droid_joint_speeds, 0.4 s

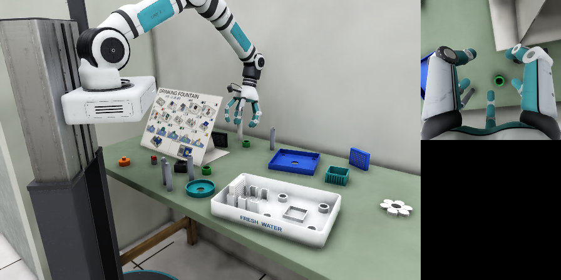R joints -40 57 77 -3 67 -29, 486 338 128, -25 -28 -93, 29 89 -34, 93, tips 0 -54 147, 52 -17 146, 32 44 147, -32 44 147, -52 -17 147. Torso joints 792. Base. Camera 340 -921 506, 1 94 -34, 100 -3 -4

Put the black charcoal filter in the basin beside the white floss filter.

[-0.40, 0.03, 0.04, -0.02, 0.17, -0.41, 0.42, 0.000, 0.000, 0.000, 0.000, 0.000, 0.000, 0.000, 0.000, 0.000, 0.000, 0.000, 0.000, 0.000, 0.000, 0.000, 0.000, 0.000, 0.000, 0.000]
